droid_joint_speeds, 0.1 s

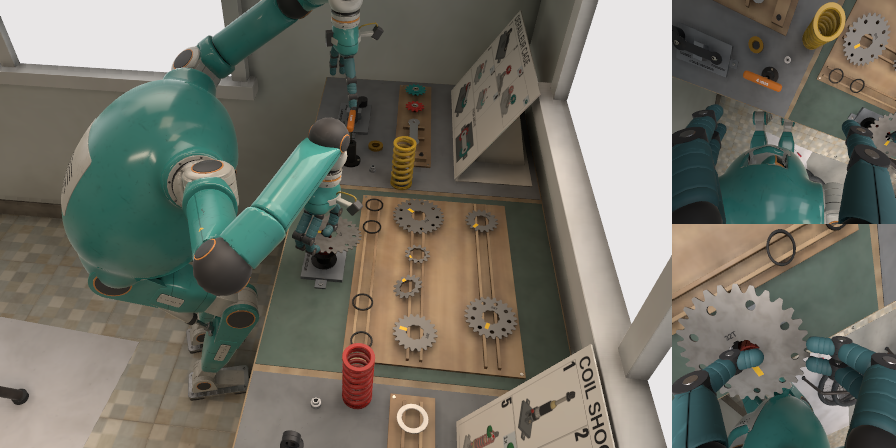R joints 123 120 -58 131 -58 114 0, 307 -387 103, -13 -14 -98, -68 -71 19, 41, tips 0 -29 130, 12 29 131, -12 30 131. L joints 157 33 -66 71 -62 115 -8, 437 -53 251, 0 0 -100, 0 -100 0, 126, tips 0 75 145, 12 -74 147, -12 -74 147. Torso joints 259. Base. Camera 162 -1197 958, 16 70 -70, 98 -22 0

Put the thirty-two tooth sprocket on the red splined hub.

[0.01, 0.06, 0.02, 0.06, 0.04, -0.01, 0.01, 0.79, 0.000, 0.000, 0.000, 0.000, 0.000, 0.000, 0.000, 0.000, 0.000, 0.00, 0.00, 0.00, 0.01, 0.00, 0.00, 0.01, 0.00, 0.000, 0.000, 0.000, 0.000, 0.000, 0.000, 0.000, 0.000, 0.000, 0.000, 0.000, 0.000, 0.00]
